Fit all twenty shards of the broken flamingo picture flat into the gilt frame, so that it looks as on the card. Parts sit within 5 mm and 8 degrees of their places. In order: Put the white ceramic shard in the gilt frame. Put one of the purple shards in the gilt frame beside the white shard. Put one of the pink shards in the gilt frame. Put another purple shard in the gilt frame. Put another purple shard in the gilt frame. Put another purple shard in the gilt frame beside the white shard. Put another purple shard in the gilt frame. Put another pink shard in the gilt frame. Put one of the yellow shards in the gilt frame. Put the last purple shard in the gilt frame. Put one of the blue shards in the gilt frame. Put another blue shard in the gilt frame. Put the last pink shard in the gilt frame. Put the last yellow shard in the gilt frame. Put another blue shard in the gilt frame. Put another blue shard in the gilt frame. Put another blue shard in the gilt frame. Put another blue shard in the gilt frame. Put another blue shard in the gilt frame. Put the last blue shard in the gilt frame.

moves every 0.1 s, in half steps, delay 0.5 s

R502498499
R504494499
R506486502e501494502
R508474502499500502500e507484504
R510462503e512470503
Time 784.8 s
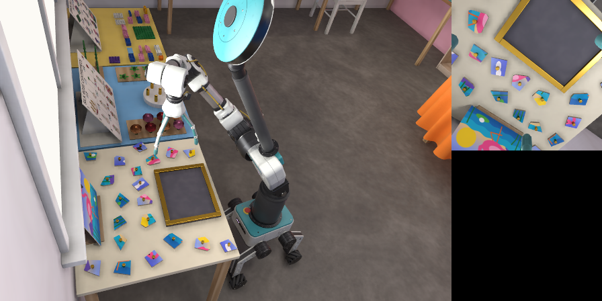C546 R488758500500600500545500410175t500404700i583548700m417548700e497727578

R510452501e516460502
R506444500499500502500e518452501
R506434500e521446497
R506428500e522444496
R504430499e522444496
R504434499e522444496
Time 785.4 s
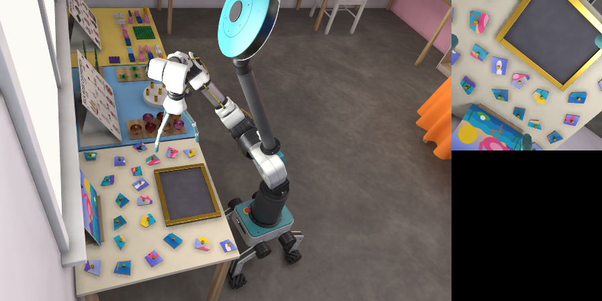C546 R489754501500600500545500411175t500404700i583548700m417548700e498724579

R504438501e519446497
R502440501e519446497
R502440499e519446497
R502440499499500502500e519446497
R502442499e519448499
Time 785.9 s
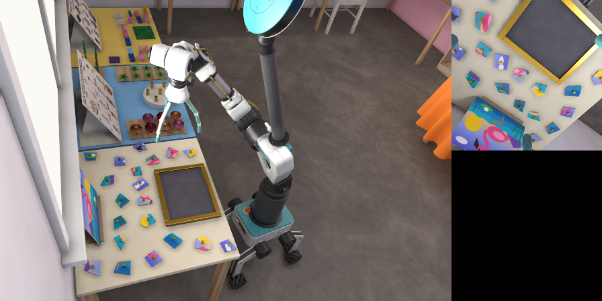C546 R489741501499600499545500411175t500404700i583548700m417548700e504713578

R502442499e518448496
R502442499e518446495
R502442499e518446495
R502446499e518448496
R502446499500500500500e516450494
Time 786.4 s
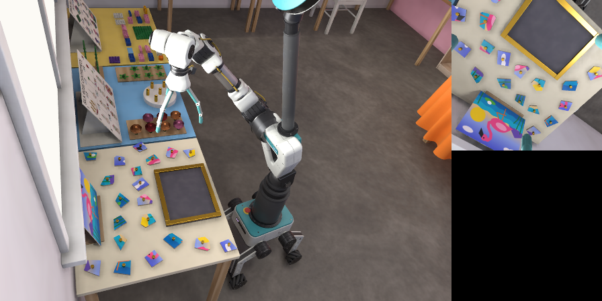C546 R489730501499600500545500410175t500404700i583548700m417548700e509701577

R501446498e514452493
R503448497e514452493
R503450497e514452495
R502450499e514452495
R501450498e512452495
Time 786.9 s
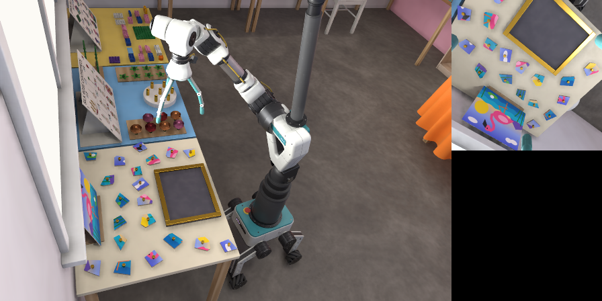C546 R489717501499600499545500411175t500404700i583548700m417548700e513689576

R501446498e512452493
R501448496500500500500e511452491
R501450498e510452492
R501452498e510452494
R501450498e510452494
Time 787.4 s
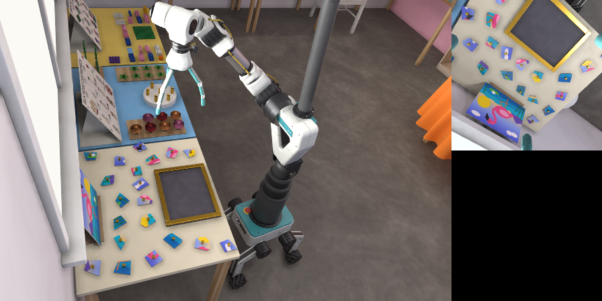C546 R489708501499600499545500411175t500404700i583548700m417548700e517678575

R501450498500500500500e508454492
R501450496e508454492
R501456496e505456495
R501462498e502458499
R502472499e499468502
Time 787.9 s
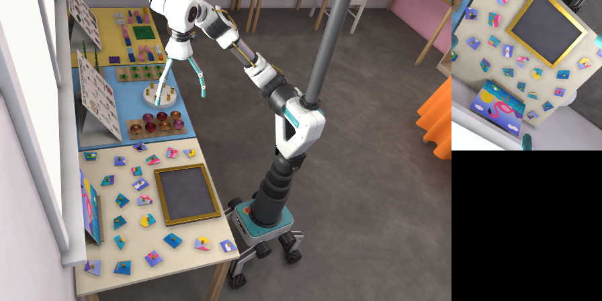C546 R488697501500600500545500411175t500404700i583548700m417548700e519668573

R502482499500500500500e498482501
R502492499e494494498
Re496500499
hold
hold
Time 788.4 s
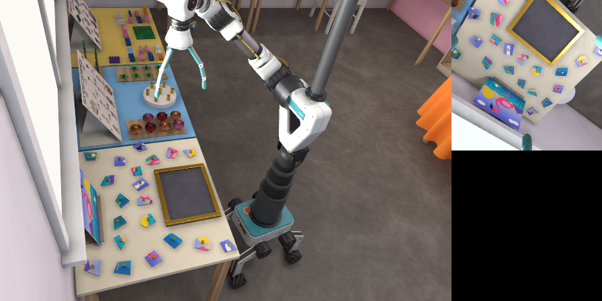C546 R488688500500600500545500411175t500404700i583548700m417548700e522658572

R504496499 B501501502
B505507511
B512518526
B520530543
B526540557
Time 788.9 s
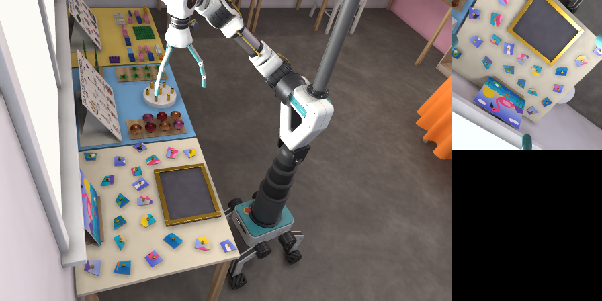C546 R488687500500600500545500411175t500404700i583548700m417548700e521656572

R512498478504500501500 B530547567
B531549570
B530546567
R502494509 B526539559
B521529547
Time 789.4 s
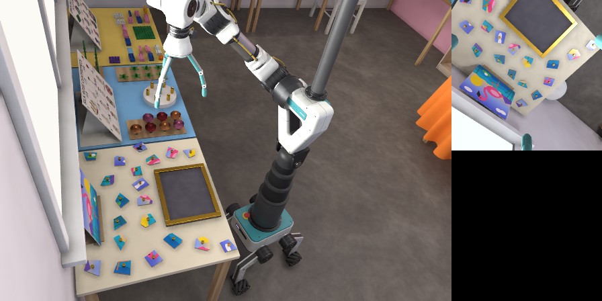C546 R489687480500600499552499415175t500404700i583548700m417548700e518656556

B513518530
hold
hold
hold
hold
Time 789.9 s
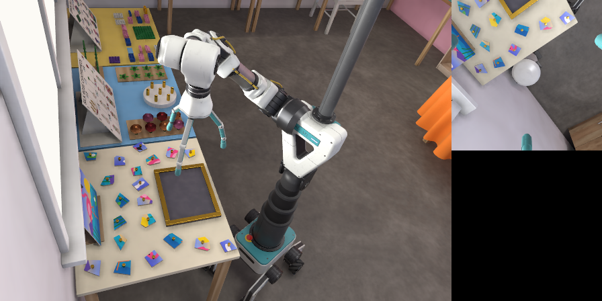C546 R507687419499600501570501429175t500404700i583548700m417548700e515655503

hold
hold
hold
hold
hold
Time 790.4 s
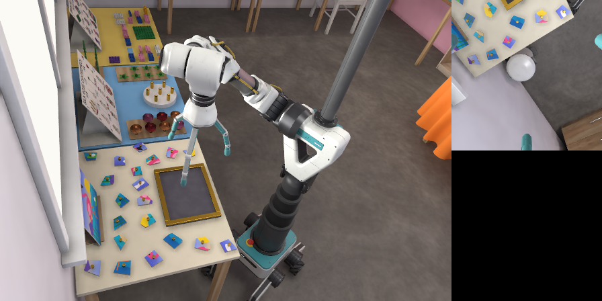C546 R508687415500600500573500431175t500404700i583548700m417548700e514656494

hold
hold
hold
hold
R501506504500496500500t500504500i497498500m503498500
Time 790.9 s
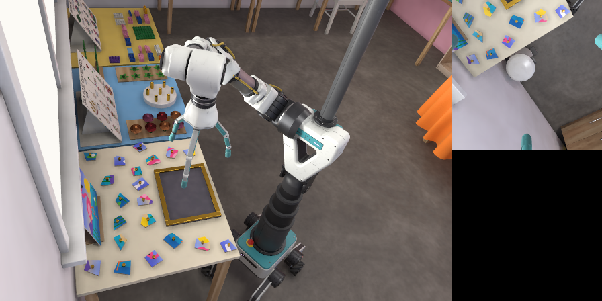C546 R509687414500600500573500431175t500404700i583548700m417548700e515656492

R497520510500492500500t500509500i492495500m508495500e488504522
R489546524500482500500t500512500i490494500m510494500e481502547
R479574538500472500500t500511500i490495500m510495500e469508568
R468608556500458500500t500511500i490495500m510495500e447532587
R458636570500448500500t500511500i490495500m510495500e430558597
R452652576500440500500t500511500i491494500m509494500e425578602
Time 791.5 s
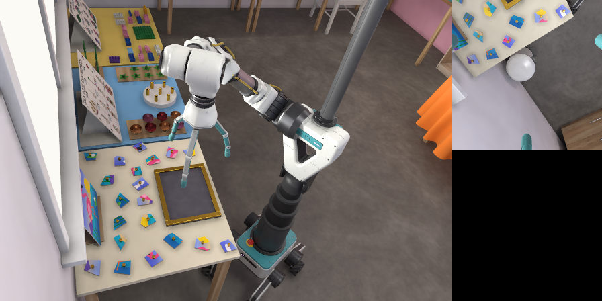C546 R508687414500600500573500432175t500405700i583548700m417548700e515656493

R451656580500438500500t500511500i491494500m509494500e429586601
R453652581500436500500t500511500i491494500m509494500e438590597
R453652581500436500500t500511500i490495500m510495500e448590594
R454650579500436500500t500511500i490495500m510495500
R454648579500438500500t500511500i490494500m510494500
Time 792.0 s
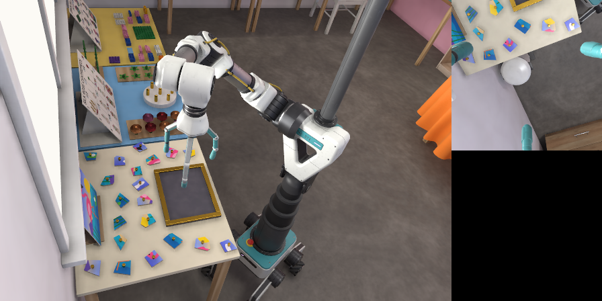C546 R503704422499600500586501449140t500424700i566539700m434539700e508659507

R453644581500438500500t500511500i490494500m510494500
R451640580500438500500t500512500i490494500m510494500
R451638580500436500500t500512500i490494500m510494500
R451634580502436501500t500512500i490494500m510494500
R451632580502436501500t500512500i489494500m511494500
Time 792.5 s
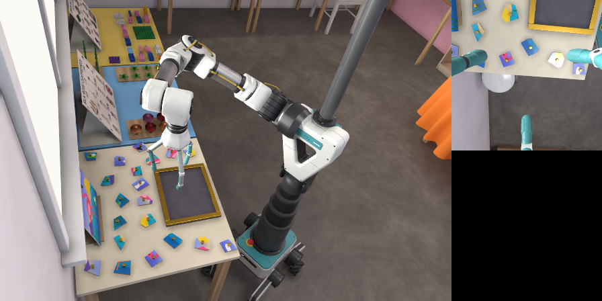C546 R494733437499600500599501487109t500440700i553531700m447531700e496677527

R451628580500438500500t500512500i489494500m511494500
R451624580500438500500t500513500i489494500m511494500
R451620582499438502500t500513500i489494500m511494500
R451616580499436502500t500506500i489494500m511494500e517548560
R451612580499436502500t500506500i495497500m505497500
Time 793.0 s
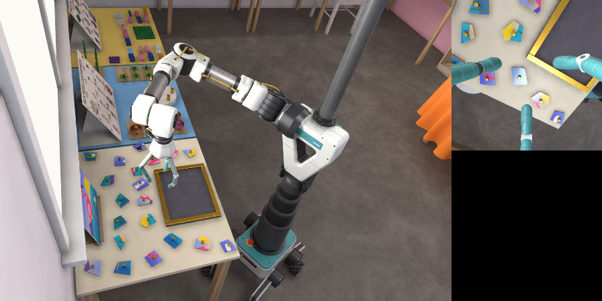C546 R482765455500600500594500535069t500460700i536521700m464521700e492695544

R449606580499436502500t500502499i499499499m501499499
R451600582500436500500t500510498i492495497m508495497
R451592582500436500500t500501500i498499500m502499500
R452586578499438502500t500506499i492495498m508495498
R456576569499446502500t500496501i503502501m497501501
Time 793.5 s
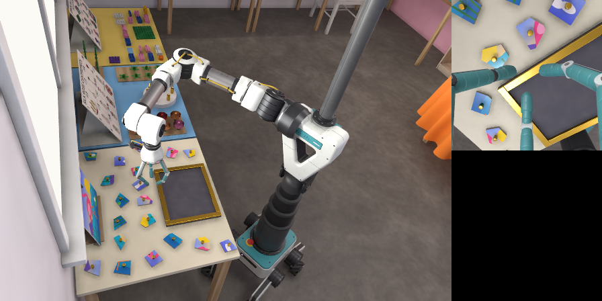C546 R472791471500600500569500572031t500480700i519511700m481511700e494708557

R466566555499456502500i502501501m498501501
R477550539499470502500
R487536524499480502500
R494520513
hold
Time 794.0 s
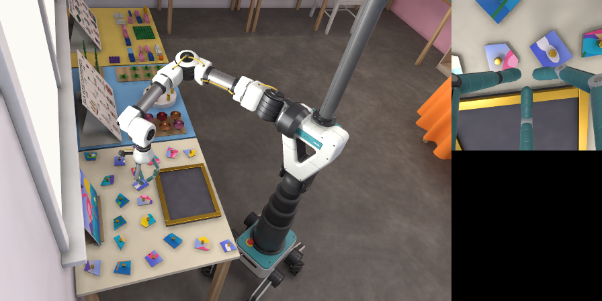C546 R462810486501600500535500594017t500485699i513508699m487508699e497715566

hold
R504498501
hold
hold
hold
